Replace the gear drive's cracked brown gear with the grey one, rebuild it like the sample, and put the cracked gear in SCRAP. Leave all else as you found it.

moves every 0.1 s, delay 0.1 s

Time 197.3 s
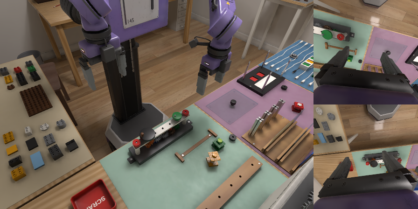C545 R464588368500600500576500566094e456492441 L549609387500600500575500566094e547524465

hold
L505497504498498498500
L514492509495496496500
L527484518491492491500
L539477526487488487500
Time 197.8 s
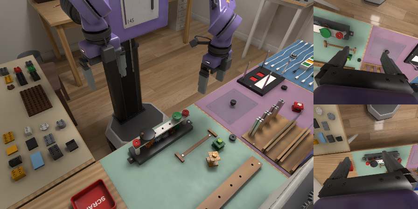C545 R464588368500600500575500566094e456492441 L552608389504600496573500568094e548519468

L548471533485485484500
L554467537484483481500
L555466539484482480500e471456540
L555466539485483479500
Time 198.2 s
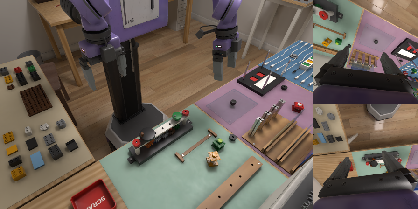C545 R464588368500600500575500566094e456492441 L570597401528594480558500581094e542503481

L548470535487485481500
L540475528490488484500
L527483519494491489500
R500500500 L515490511
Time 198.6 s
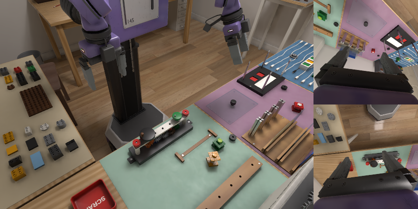C545 R464588368500600500575500566094e456492441 L581590410545586475548500588094e531496488

L507496505
hold
hold
L500500500
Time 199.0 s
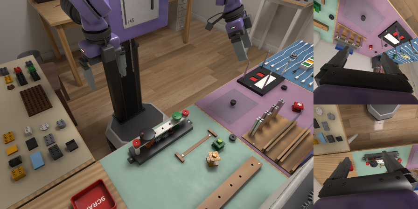C545 R464588368500600500575500566094e456492441 L583589411547585476546500589094e530496488

hold
R504501499500493500500 L505501504500502501500
R510504497500482500500 L513502510501505502500
R519507495500466500500e484494480 L526503521502510503500
R528510492500450500500e480494472 L538505531503514505500
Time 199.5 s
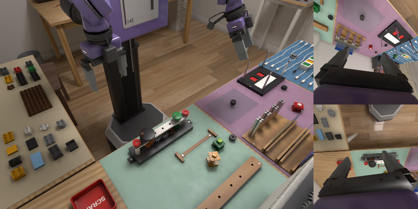C545 R466589368500600500564500576094e455491439 L586589413545586474550500587094e534495491

R535512490500438500500 L548507540504518506500
R539513489500431500500 L554508545505521507500e576512560
R541514489500428500500 L557508549506522507500e577522567
R542514488500427499500 L558509551506523507500
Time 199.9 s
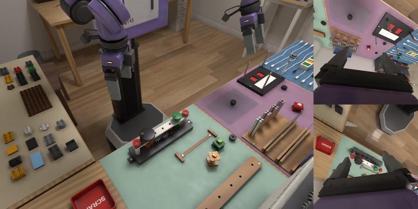C545 R478593364499600501499499600094e449491428 L602591426533590470567500574094e555497508

R541514488500428499500 L558509554507523506500
R540514488500430499500 L557509556507524505500
R534513489499438499500e498512466 L554509558508524505500
R528510492499450499500e500511474 L551510561508525504500
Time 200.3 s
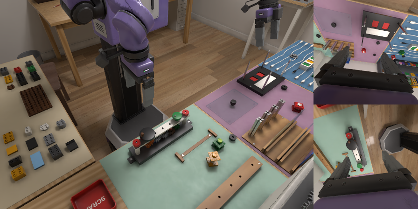C545 R490597361499600501430499572094e448495414 L620593443519594471584500555094e573509528

R519507495499466499500 L547510564508525504500
R511503498500481499500 L544510567508526503500e519540541
R504501499 L540509570508526503500e514537537
R500500500500497500500 L536508572509526502500e509534534
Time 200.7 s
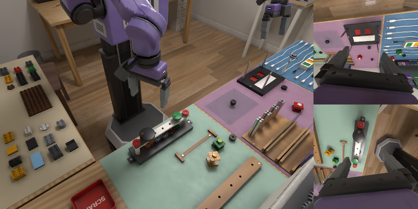C545 R495599359500600500412500548094e448497410 L635597467506597475597500526094e580522542

L532508574509526501500
L528509576508527500500
R500500500 L524509578508527500500
L520509579507527500500
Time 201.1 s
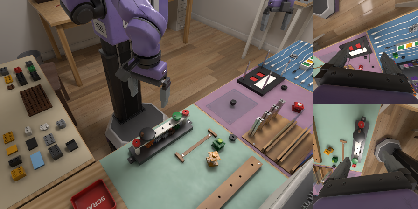C545 R495599359500600500412500547094e448497410 L644600491500598483600500497094e581532553

L514509571507524500500e492502517
L510507561506520499500e487473499
L507504553505517498500e487458487
L506501550504515498500e486459484
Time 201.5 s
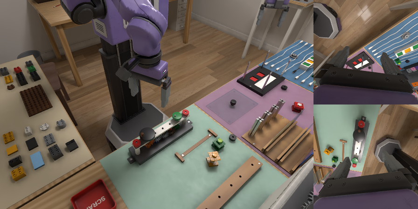C545 R495599360500600500412500547094e448497410 L647603510496599489597501474094e578529556

L505502557504517498500e487466485
L505505568505520498500e488472487
L504508577505523497500e490478490
L504508580505524497500e492485494
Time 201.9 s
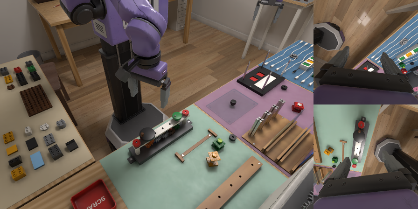C545 R495599359500600500412500547094e448497410 L648605528497600493590500457094e574520552

L503507578505524497500e495491498
L503506573505523497500e497496501
L502506561504520497500e499499502
L502505547503515498500e500501502
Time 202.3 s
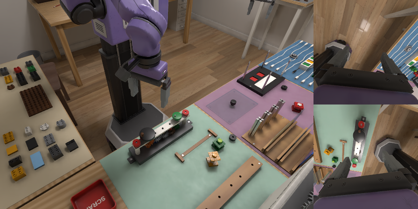C545 R495599359500600500412500547094e448497410 L649607551499600498577500436094e573518552

L501504530502510499500e500502502
hold
hold
hold
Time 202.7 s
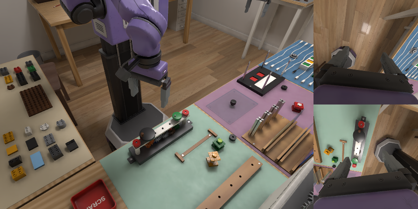C545 R495599359500600500412500547094e448497410 L649608558500600500571500430094e573518552

hold
hold
B502500503
B508500515
B516500533
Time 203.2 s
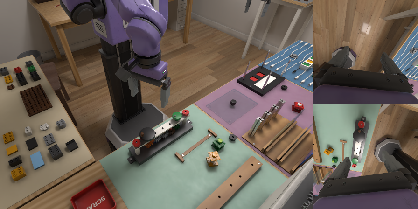C545 R496599359500600500412500547094e450497409 L649608559500600500572500430094e573518553

R503501499 L501501500 B525501550
L502502501500499500500 B531502561
B534502566
L500501502 B533502564
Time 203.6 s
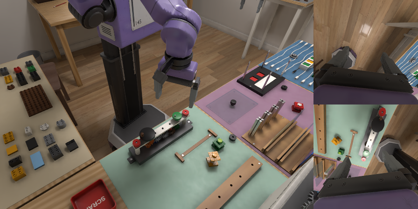C545 R525599358500600500406500533094e474497399 L645608579500600500582500442094e570518562

B530502558
B525501548
L499499500 B517501531
L500499498 B508500513
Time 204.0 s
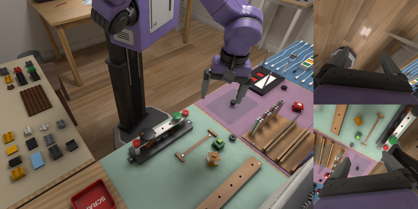C545 R557599362499600500401499516094e495497394 L638608600500600500590500457094e567518570

R497499499 L500498497 B504500496
B506500480
B511500464
R500502497 B517499451
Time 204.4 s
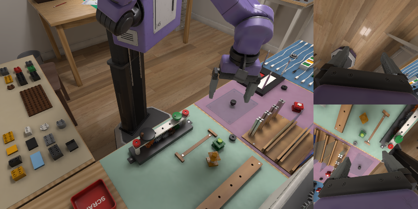C545 R553598359500600500402500519094e493497392 L643607594500600500589499455094e574518564

L504501496 B521499440
L502501496501501500500 B524499432
L500499498 B526499428
L499499499500501500500 B526498426
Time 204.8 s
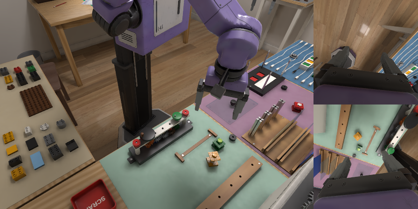C545 R538599342500600500407500537094e484497386 L669608557500600500579500439094e596518539

R498500500 B525498427
B523499433
B520499444
R500499501 L499499502 B516499455
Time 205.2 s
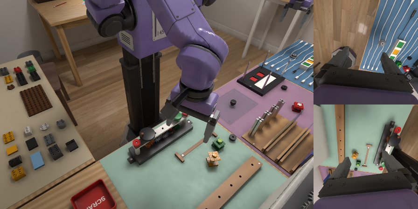C545 R517599327500600500417500555094e473496382 L689608511500600500565500424094e614518509

B511500468
L499499503 B506500484
R501499502 L499500504
hold
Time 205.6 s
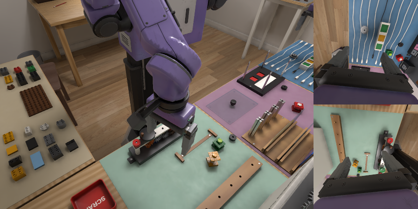C545 R508599322500600500421500562094e470497381 L694608492500600500558500419094e618518499

hold
hold
hold
hold
